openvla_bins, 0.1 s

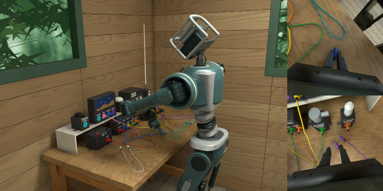R 181 63 2061, -42 79 45, 46 -24 86, 27. L 125 256 1772, 52 81 27, 11 26 -96, 12. Base. Camera 1559, -3 -97 -26

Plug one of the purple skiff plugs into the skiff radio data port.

125 141 133 127 112 123 63 127 122 127 127 110 124 0 128 128 128
